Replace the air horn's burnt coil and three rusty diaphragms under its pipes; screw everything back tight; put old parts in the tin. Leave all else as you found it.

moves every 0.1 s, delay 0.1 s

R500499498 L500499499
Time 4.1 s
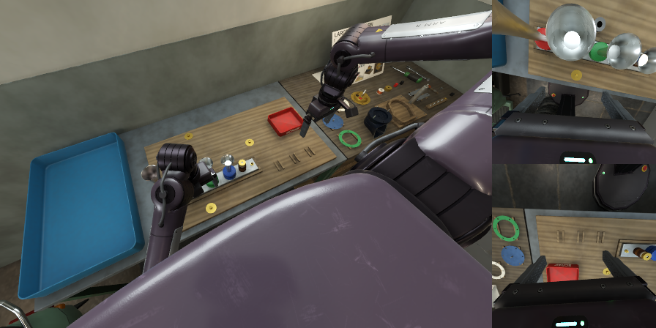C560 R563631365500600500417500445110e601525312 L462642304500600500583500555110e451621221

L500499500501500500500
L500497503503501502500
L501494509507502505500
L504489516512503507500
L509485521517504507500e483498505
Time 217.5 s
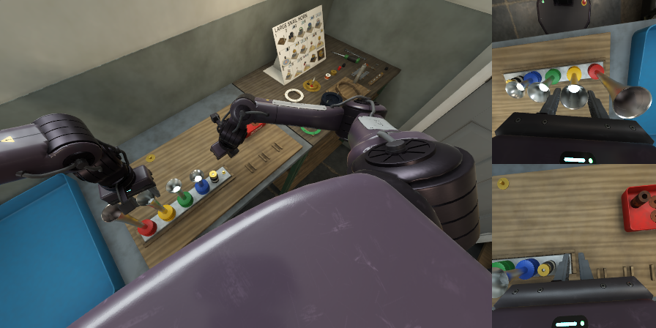C560 R477654352475593528575500566016e570584328 L426633297501600500408500460051e390525244

L500499499501553500500
L499499499501553500500e501499501
L499499499500553500500
L499499499500553500500e500504502
L499499499500554500500
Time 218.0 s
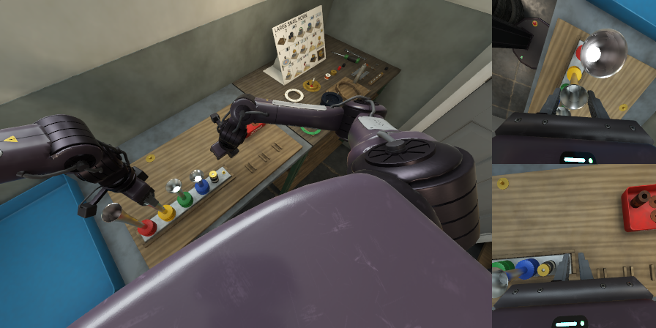C560 R477654352475593528575500566016e570584328 L426633297500600500418500557051e393521245

L499499499500554500500e499503501
L499499499500553500500
L499499499500553500500
L499499499500553500500
L499499499500549500511
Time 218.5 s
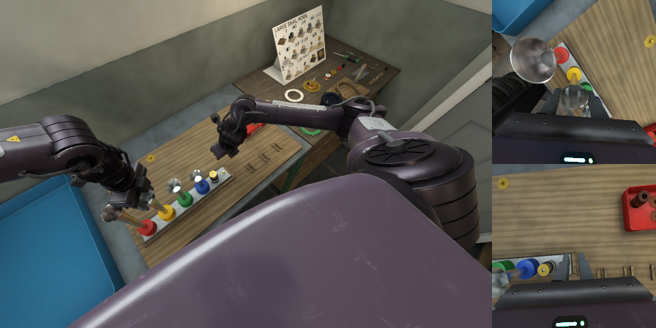C560 R477654352475593528575500566016e570584328 L426634297500600499507501600051e393521246

L499499499500530500500
hold
L499499499500500500500
hold
hold
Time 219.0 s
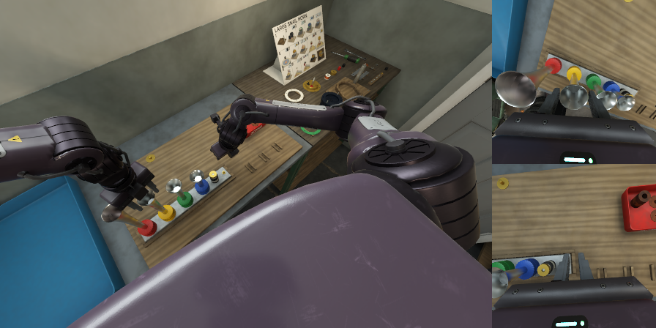C560 R477654352475593528575500566016e570584328 L426633297500600500551500586062e395518246

hold
hold
hold
hold
L500500499500477500500
L500500499500454500500
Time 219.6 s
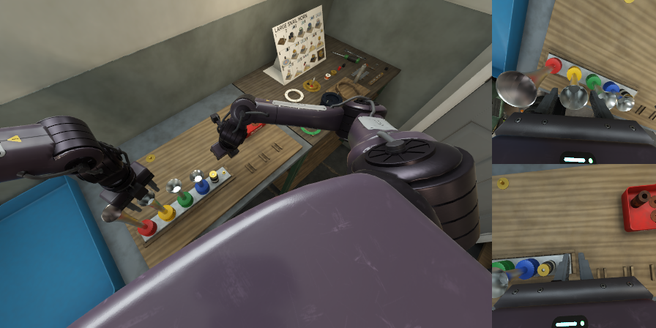C560 R477654352475593528575500566016e570584328 L426633297500600499546501589062e395518246

L500499499500447500500
L500499498500446500500
L500500498500446501500e494511498
L500500498500446501500
L501499499500446500500
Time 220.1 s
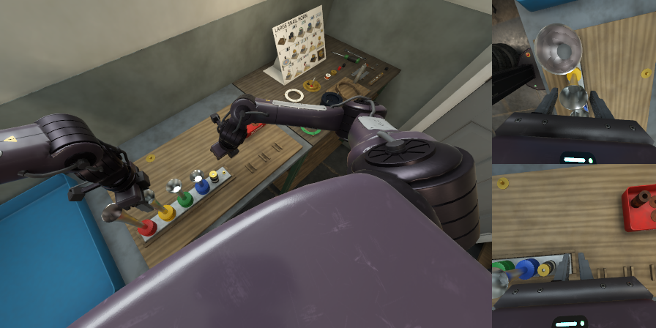C560 R477654352475593528575500566016e570584328 L426633297500600499457501590062e391524244

L500499499500446500500
L500500499500446500500e496511499
L500500499501447500500
L500499499500447501500
L500499498500446501500
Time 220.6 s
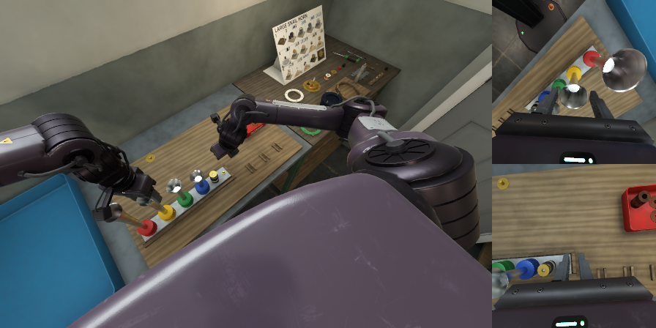C560 R477654352475593528575500566016e570584328 L426633297501600500400501499062e388531242

L501500498500446500500e498509499
L500500498500446500500
L500499499500446500500
L500499499500446500500e501500502
L500500498500447500500
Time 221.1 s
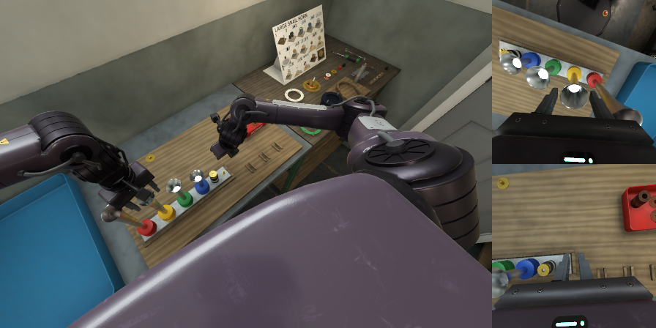C560 R477653352475593528575500567016e570584328 L426633297501600500450500413062e386537241

L501499499500447500500e501500502
L501500498500446500500e502499503
L500499499500446501500
L500499499500446500500e502498502
L500499499500446500460
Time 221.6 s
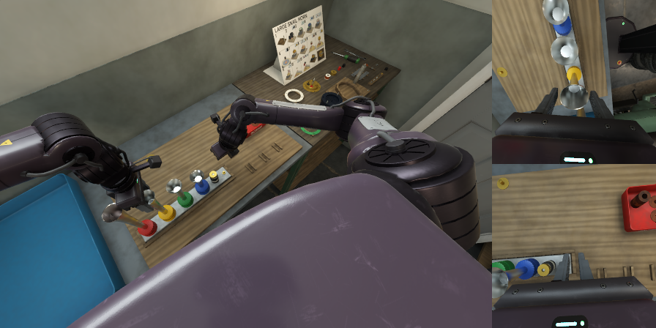C560 R477654352475593528575500566016e570584328 L426634297500600500549500413062e386537241

L500499499500446500460e500502501
L500500498500450500460e502498503
L500500498500471500500
L500499498500495500460
L499499499500522500490e502494502
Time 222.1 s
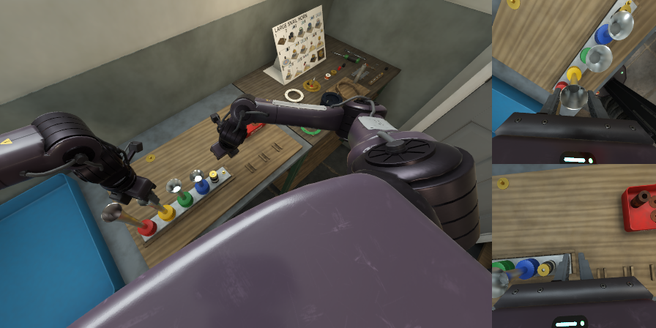C560 R477654352475593528575500566016e570584328 L426633297500600500596500472050e386536242

L500499499500544500490
L500499499500552500490e504489503
L500499499500553499500
L500499499500553499500
L500499499500554500500
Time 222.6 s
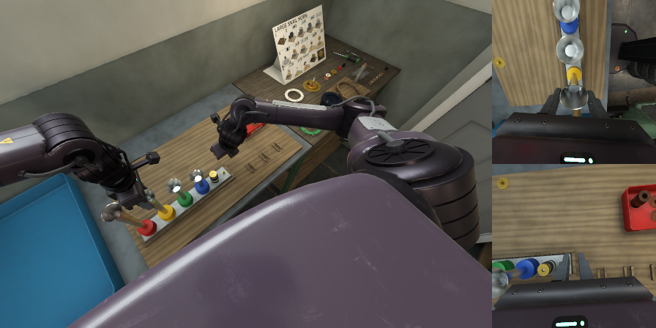C560 R477654352475593528575500566016e570584328 L426633297500600500543500410050e387531243

L499499499500554500500
L499499499500553500500
L499499499500553500500e506489504
L500499499500553500500
L499499499500553500500
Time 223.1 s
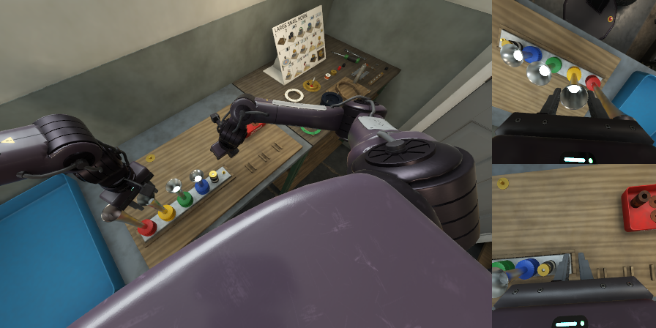C560 R477654352475593528575500566016e569584328 L426633297500600500444500417050e389526244

L499499499500554500500e509488506
L499499499501554500500
L499499499501553500500e501502502
L499499499500553500500
L499499499500553500500e500504502
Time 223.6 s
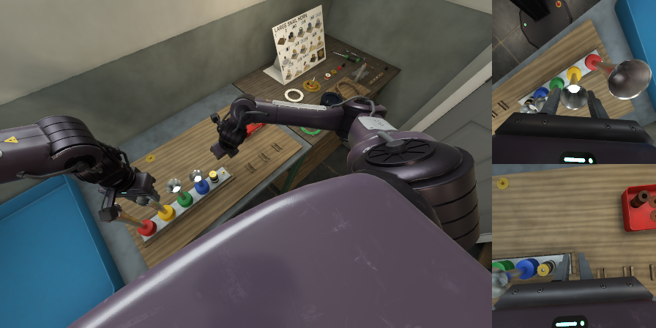C560 R477654352475593528575500566016e569584328 L426634297500600499400500504050e392522245

L500499499501553500500
L500499499501553500500e499502500
L500499499500554500500
L499499499500554500500e502500502
L500499499500553500500e501502502
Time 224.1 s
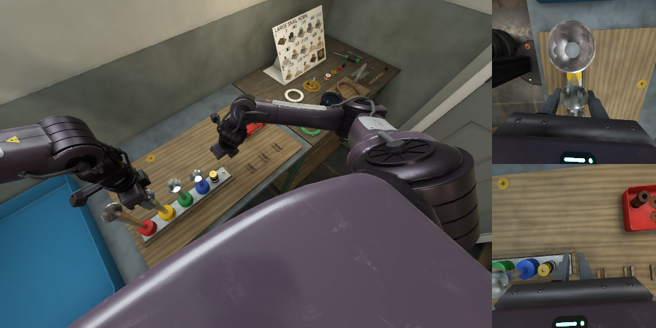C560 R477654352475593528575500566016e570584328 L426634297500600500452500588050e392522245

L500499499500549500500
L499499499500531500500
L499499499500512500500
hold
hold
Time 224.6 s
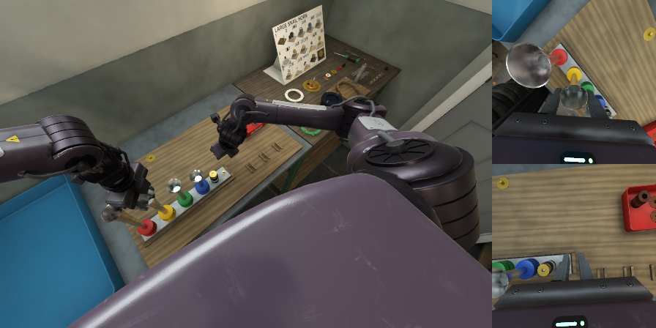C560 R477654352475593528575500566016e570584328 L426633297500600499505501600049e393521245

L500499499500503500512
hold
hold
hold
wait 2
L501494498
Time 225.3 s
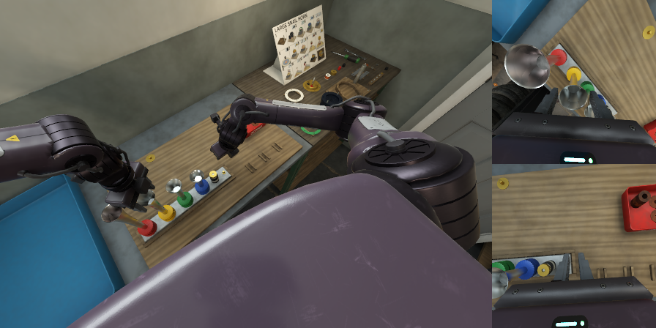C560 R477654352475593528575500566016e570584328 L426633297500600499507501600061e393520245

L501483498500502500500
L503477503501505500500
L507477510500511500500
L513482516500515500500
L518490523500517500500
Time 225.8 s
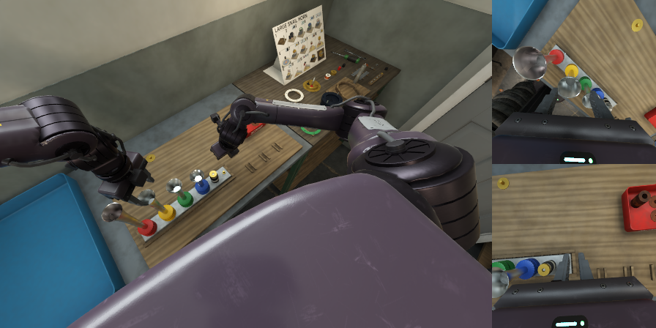C560 R477654352475593528575500566016e570584329 L428624301500600500520500598061e395515245

L523499523500517500500
L527506517500517500500
L523512509500516500500
L513517502500513500500
L504517499501509500500
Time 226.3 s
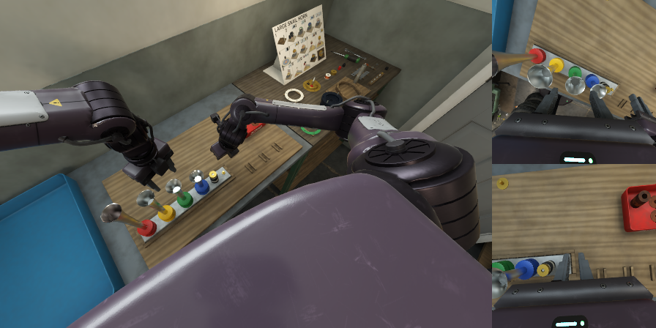C560 R477654352475593528575500566016e569584328 L440626310499600499549501587061e405515256

L500512498501506500500
L500507498500504499500
L500503498
L500501499
hold
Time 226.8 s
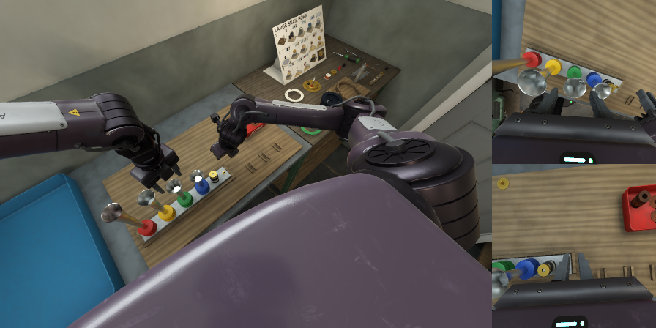C560 R477654352475593528575500566016e570584328 L441632310500600499557500582061e406518259

hold
hold
L499510498501507500500
L500520498501514500500
L501523498500515500500
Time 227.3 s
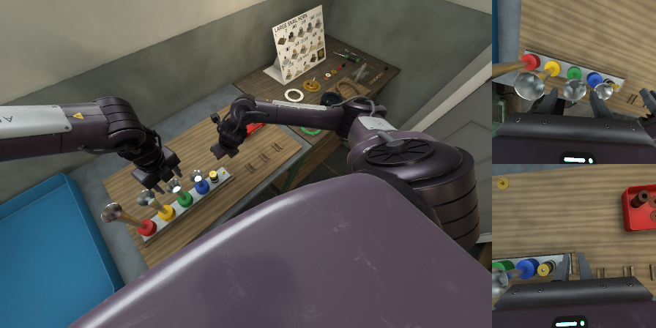C560 R477654352475593528575500566016e570584328 L441635310500600500563500578061e406519259

L500520499500513500500
L500511499501507500500
L500503498501502500500
hold
L500499498500500500460
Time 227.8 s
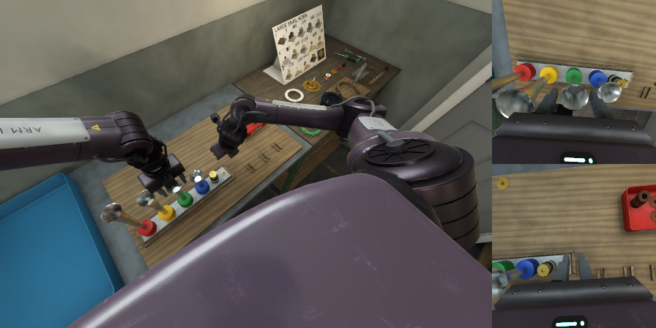C560 R477654352475593528575500566016e570584328 L441642310500600500574500567061e408523262

L500499499500500500460
L500499499500500500460
hold
hold
L500499498500500500460
L500499498500496500490
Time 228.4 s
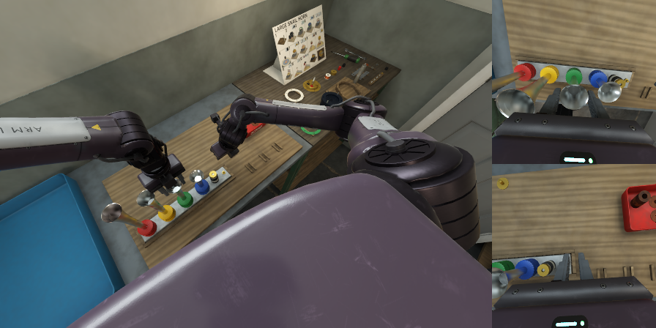C560 R477654352475593528575500566016e570584328 L441642310500600500574500567051e408523262

L500499498500478500490
L500499498500458500490
L500499498500450500500
L500499498500449500500e493513499
L500499498500448500500
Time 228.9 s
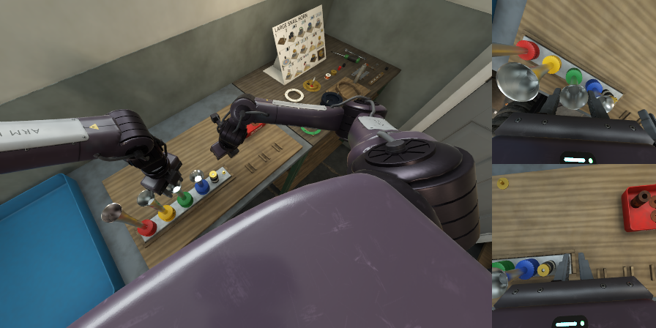C560 R477654352475593528575500566016e570584328 L441642310500600500530500595051e405528261

L500499498500448500500
L500499498500449500500
L500499498500449500500
L500499498500448500500
L500499498500448500500
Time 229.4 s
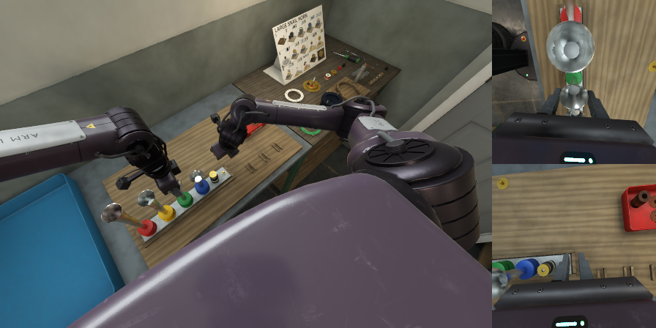C560 R477654352475593528575500566016e570584328 L441642310499600500436500577051e401536260

L500499498500449500500
L500499498501448500500
L500499498501448500500e496511497
L500499498500449500500
L500499498500449500500e502503501
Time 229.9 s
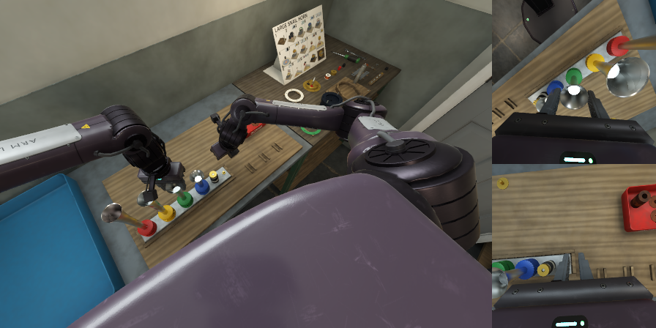C560 R477654352475593528575500566016e570584328 L441642310500600500400500498051e397543258

L500499498500448500500e501498501
L499499498500448500500e501496501
L499499498500448500500
L499499498500449500500e501501500
L499499498500449500500e501499501
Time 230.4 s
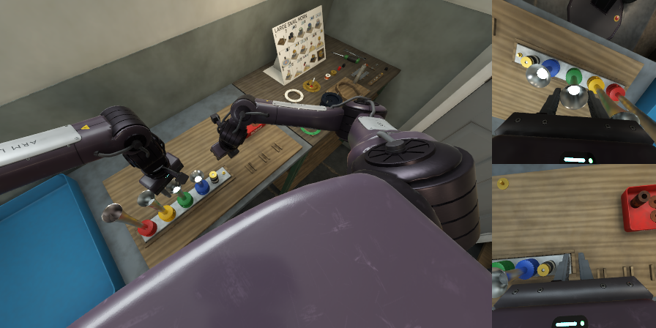C560 R477654352475593528575500566016e570584328 L441643310500600500447500415051e397545257

L499499498500448500500e502499501
L499499498500448500500e500502500
L499499498500448500500e502502501
L499499498500448500500e501500501
L499499498500449500500e501499501
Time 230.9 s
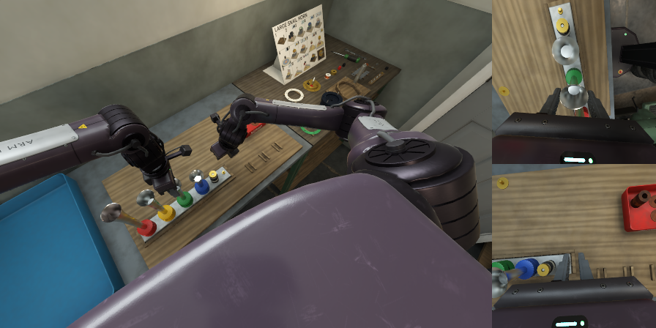C560 R477654352475593528575500567016e569584328 L441642310500600500551500414051e397544257

L499499498500449500500e503499502
L499499498500448500500e502504501
Re498498501 L499499498500448500500e501501502
L499499498500449500500
L500499498500452500511e499508500
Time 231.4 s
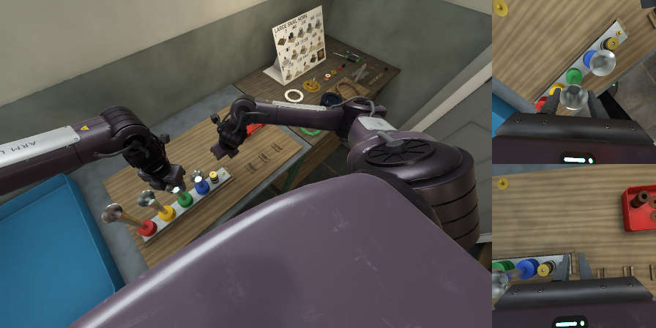C560 R477654352475593528575500566016e570584328 L441642310500600501600500496051e397545257

L500499498500471500500
hold
hold
hold
hold
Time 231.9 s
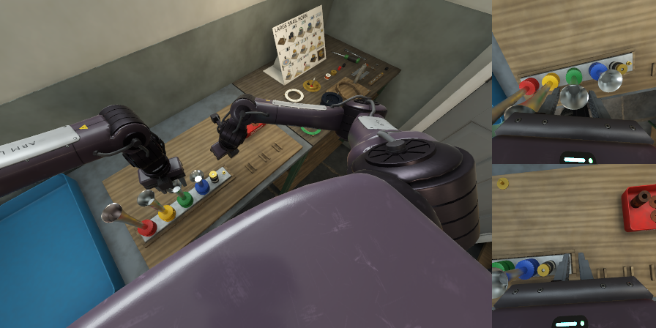C560 R477654352475593528575500566016e570583328 L441642310500600501592500540055e396547257

hold
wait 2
L499500499500523500500
L500500498500547500500
L500499498500554500500e505486504
L500499498500554500500
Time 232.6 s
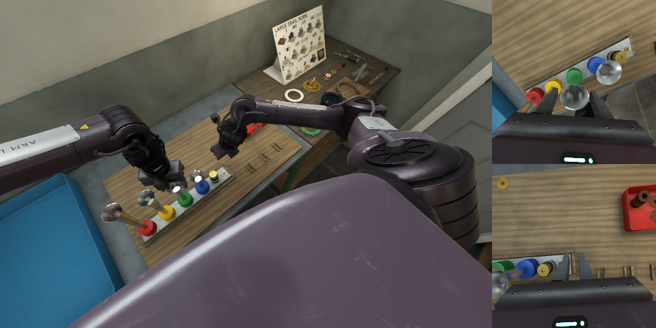C560 R477654352475593528575500566016e570583328 L441642310500600500599500516062e397545258

L500499498500554500500
L500499499500554499500e506485504
L500499499500554499500
L500499498500554500500
L500500498501554500500e510484505
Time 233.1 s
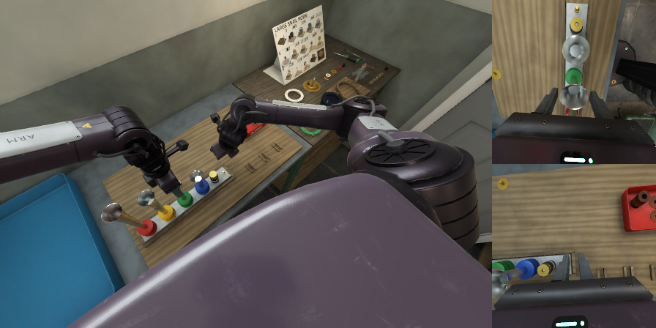C560 R477654352475593528575500566016e570583328 L441642310501600500555499416062e400536259

L500499499501554500500
L500499498500554500500
L499499498500555500500
L499499499500555500500
L500499499500554500500e506495503
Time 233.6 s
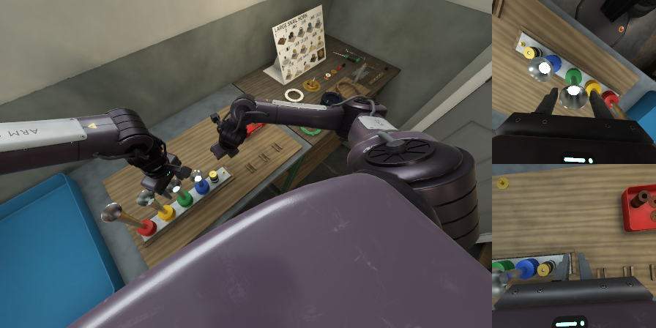C560 R477654352475593528575500566016e570583328 L441642310500600499465500406062e405527261

L500499498500554499500e500502501
L499500498500554499500e498504500
L499500499501554500500e501501501
L500500499501554500500e501501501
L501499498500554500500e501500501
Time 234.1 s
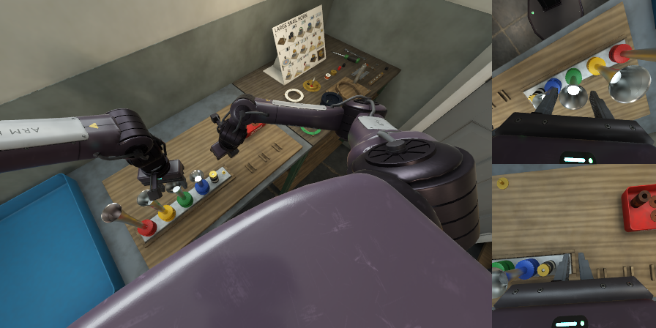C560 R477654352475593528575500566016e570583328 L441642310500600499401500484062e406526262

L500499498500554500460e501500501
L500499498500554500460e499502500
L500499498500550500460
L500500498500530500500
L500499498500505500460
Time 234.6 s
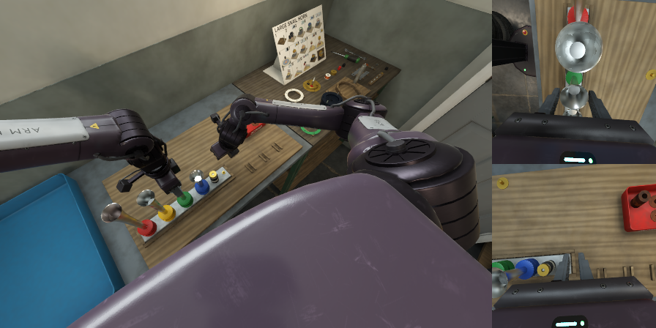C560 R477654352475593528575500566016e570583328 L441642310499600500443500582051e407525262

L500499498500477500490
L500499498500456500490
L500499499500447500490
L500499499500446500500
L500499499501446500500
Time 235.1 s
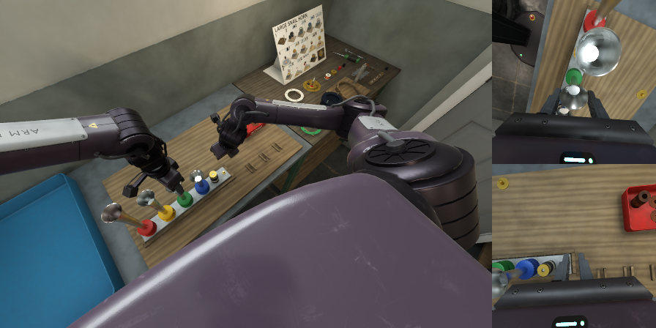C560 R477654352475593528575500566016e570583328 L441642310499600499411500546051e404530261

L500499499501445500500
L500499499500445500500
L500499499500446500500e497511499
L499499499500446500500e498507499
L499499499500446500500
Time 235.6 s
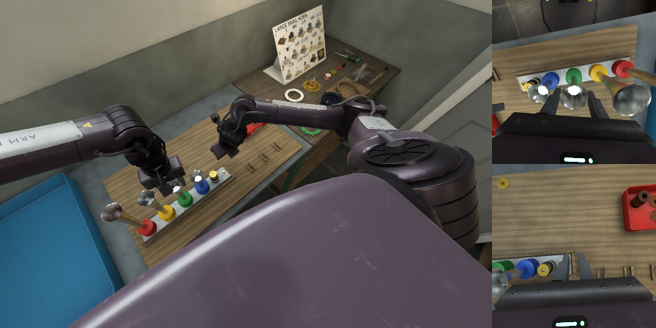C560 R477654352475593528575500566016e570583328 L441641310500600499416500446051e399538259

L499499499500446500500
L499499499500446500500
L499499498500445500500e500508499
L499499498500445500500e500498500
L499499498500446500500e502499501
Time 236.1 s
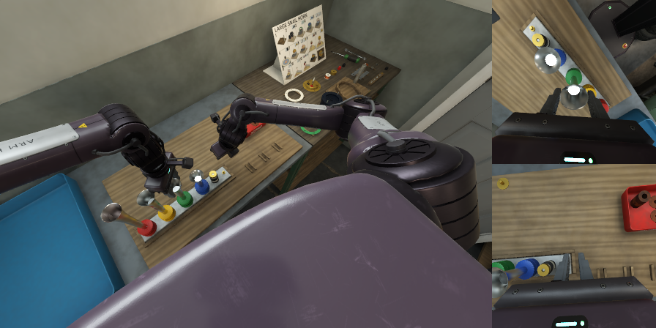C560 R477654352475593528575500566016e570583328 L441642310501600500504500400051e397545257

L499499498500446501500e502498502
L499499498500446500500e501499501
Re498500501 L499499498500446500500e502500502
L499500498500445500500e502502501
L499500498500446500500
